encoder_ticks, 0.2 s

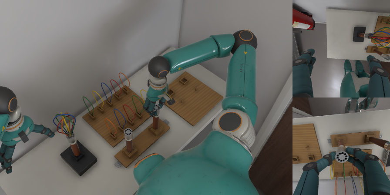R joints 83 84 -65 131 -83 85 160, 349 -249 174, 1 0 -100, 4 100 0, 21, tips 0 -20 145, 12 19 146, -12 18 146. L joints 113 71 -71 102 -67 102 -31, 430 209 351, 2 1 -100, 0 -100 -1, 126, tips 0 75 145, 12 -74 147, -12 -74 147. Torso joints 472. Base. Camera -105 275 1155, 42 -43 -80, -72 -70 0
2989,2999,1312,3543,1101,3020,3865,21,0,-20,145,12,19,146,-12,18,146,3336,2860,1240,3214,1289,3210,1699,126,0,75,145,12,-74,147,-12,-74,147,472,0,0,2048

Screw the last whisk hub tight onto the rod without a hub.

2989,2999,1313,3544,1101,3019,3869,9,0,-16,144,12,15,145,-12,15,145,3337,2860,1240,3214,1289,3210,1699,126,0,75,145,12,-74,147,-12,-74,147,472,0,0,2048
